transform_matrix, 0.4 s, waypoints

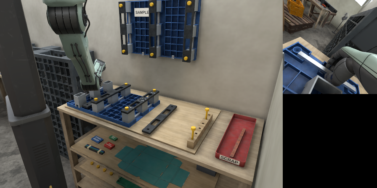R 315 606 858, 0 0 -100, -37 93 0, 18, tips 19 36 148, 31 73 150, 8 74 149, -14 52 68. Base. Camera -136 -790 1447, 51 76 -40, 83 -56 -3
matrix: -0.928 -0.372 0.002 0.315 -0.372 0.928 0.002 0.606 -0.003 0.001 -1.000 0.858; gripper: 0.018; thumb: 0.019 0.036 0.148; index: 0.031 0.073 0.150; middle: 0.008 0.074 0.149; ring: -0.014 0.052 0.068
base: 0.000 0.000 0.000

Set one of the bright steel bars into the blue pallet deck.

matrix: -0.928 -0.373 0.003 0.264 -0.373 0.928 0.001 0.586 -0.003 0.000 -1.000 0.855; gripper: 0.024; thumb: 0.019 0.034 0.148; index: 0.031 0.078 0.150; middle: 0.008 0.078 0.149; ring: -0.013 0.048 0.079
